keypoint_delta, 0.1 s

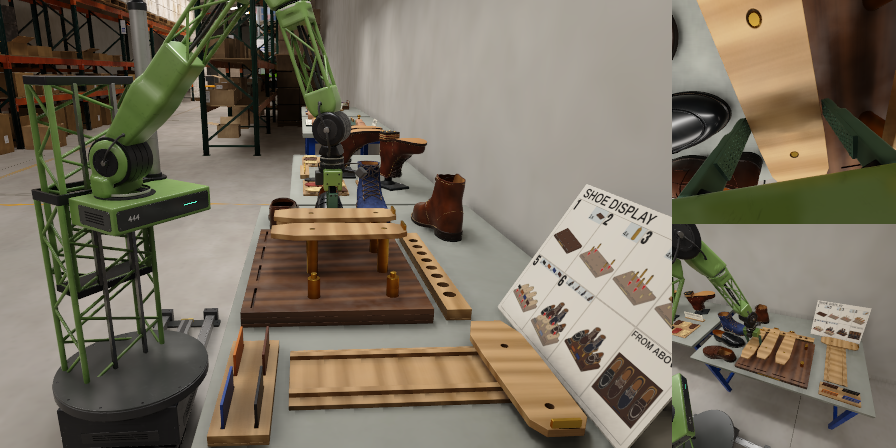R -7 380 1316, 1 100 0, 7 0 -100, 96. Base. Camera 467, 0 29 96, 100 -1 0

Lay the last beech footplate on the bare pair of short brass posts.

R502472500501500499500500499 B500500500
